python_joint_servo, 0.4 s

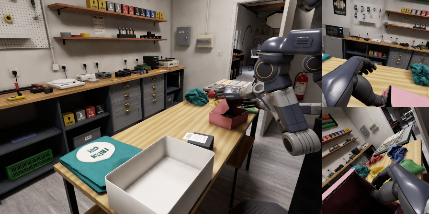R joints -16 -32 -2 112 -91 -26 170, 430 -168 932, 85 46 -26, 50 -86 10, 0, tips 16 38 124, 21 53 126, 5 51 124, -13 48 122, -28 50 110. L joints -1 -29 -39 136 -65 -52 94, 385 89 1030, 70 -38 -60, -65 -70 -31, 75, tips 15 -2 124, 21 -92 125, 4 -92 125, -12 -92 122, -27 -91 108. Torso joints 615. Base. Camera -311 983 1336, 80 -50 -33, -53 -85 -1
right.servo_j([-0.278, -0.563, -0.029, 1.963, -1.589, -0.449, 2.975])
right.gripper.move(0.000)
right.move_thumb(0.016, 0.038, 0.124)
right.move_index(0.021, 0.053, 0.126)
right.move_middle(0.005, 0.051, 0.124)
right.move_ring(-0.013, 0.048, 0.122)
right.move_little(-0.028, 0.050, 0.110)
left.servo_j([-0.009, -0.514, -0.688, 2.370, -1.132, -0.900, 1.647])
left.gripper.move(0.075)
left.move_thumb(0.015, -0.002, 0.124)
left.move_index(0.021, -0.092, 0.125)
left.move_middle(0.004, -0.092, 0.125)
left.move_ring(-0.012, -0.092, 0.122)
left.move_little(-0.027, -0.091, 0.108)
torso.move(0.615)
base.move(0.000, 0.000, 0.000)

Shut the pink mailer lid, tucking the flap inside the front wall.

right.servo_j([-0.279, -0.561, -0.025, 1.960, -1.589, -0.444, 2.976])
right.move_thumb(0.014, 0.055, 0.117)
right.move_index(0.020, 0.040, 0.120)
right.move_middle(0.004, 0.049, 0.123)
left.servo_j([0.039, -0.151, -0.764, 2.480, -0.748, -1.328, 1.091])
left.gripper.move(0.077)
left.move_thumb(0.015, 0.001, 0.124)
left.move_index(0.021, -0.095, 0.125)
left.move_middle(0.004, -0.095, 0.125)
left.move_ring(-0.012, -0.095, 0.122)
left.move_little(-0.028, -0.096, 0.106)
